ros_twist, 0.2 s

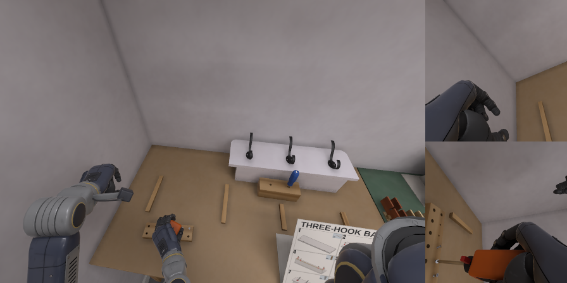R 371 78 1028, 65 -31 -69, 66 67 33, 35, tips 2 18 123, 22 66 124, 5 70 124, -12 63 121, -26 67 109. L 460 213 1215, 26 0 -97, -97 -1 -26, 13, tips 15 -27 124, 15 -67 126, 6 -43 74, -10 -41 66, -22 -39 60. Base. Camera 112 -15 1708, 69 -14 -71, -20 -98 0

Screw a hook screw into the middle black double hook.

right_twist: {linear: {x: 0.002, y: -0.002, z: -0.011}, angular: {x: 0.00, y: 0.00, z: 0.00}}
right_gripper: {position: 0.020}
right_thumb: {thumb_x: 0.000, thumb_y: 0.000, thumb_z: 0.000}
right_index: {index_x: 0.000, index_y: 0.000, index_z: 0.000}
right_middle: {middle_x: 0.000, middle_y: 0.000, middle_z: 0.000}
right_ring: {ring_x: 0.000, ring_y: 0.000, ring_z: 0.000}
right_little: {little_x: 0.000, little_y: 0.000, little_z: 0.000}
left_twist: {linear: {x: 0.000, y: 0.000, z: 0.000}, angular: {x: 0.00, y: 0.00, z: 0.00}}
left_gripper: {position: 0.014}
left_thumb: {thumb_x: 0.000, thumb_y: 0.000, thumb_z: 0.000}
left_index: {index_x: 0.000, index_y: 0.000, index_z: 0.000}
left_middle: {middle_x: 0.000, middle_y: 0.000, middle_z: 0.000}
left_ring: {ring_x: 0.000, ring_y: 0.000, ring_z: 0.000}
left_little: {little_x: 0.000, little_y: 0.000, little_z: 0.000}
cmd_vel: {linear: {x: 0.000, y: 0.000}, angular: {z: 0.00}}
